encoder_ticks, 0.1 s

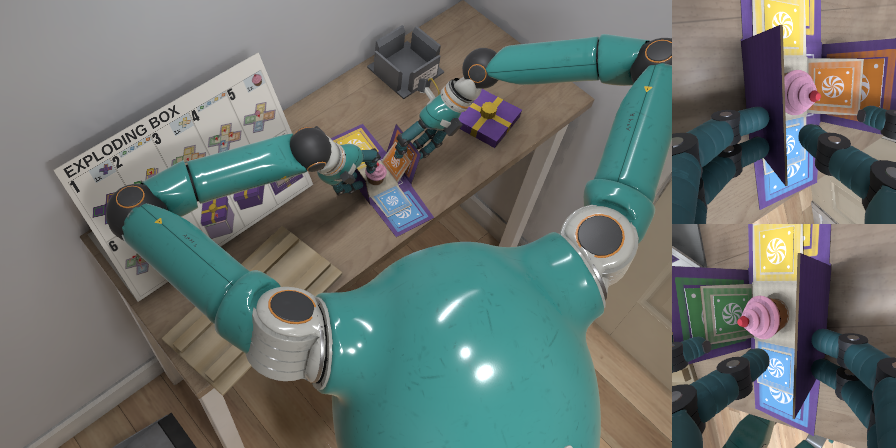R joints 122 73 -105 108 128 -42 114, 493 -101 858, -2 55 -83, 26 -80 -54, 29, tips 0 -19 145, 12 27 149, -12 27 149. L joints 97 59 -68 124 -110 59 11, 466 1 858, 25 -49 -83, 12 -84 53, 20, tips 0 19 145, 12 -18 147, -12 -18 146. Torso joints 387. Base. Camera -316 280 2021, 50 -14 -85, -28 -96 0
3435,2880,851,3279,3500,1573,3344,29,0,-19,145,12,27,149,-12,27,149,3152,2723,1269,3457,800,2719,2174,20,0,19,145,12,-18,147,-12,-18,146,387,0,0,2048

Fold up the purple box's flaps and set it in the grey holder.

3475,2879,804,3329,3396,1632,3428,21,0,-19,146,12,18,146,-12,19,147,3169,2694,1246,3474,730,2773,2221,20,0,19,145,12,-19,148,-12,-17,147,387,0,0,2048
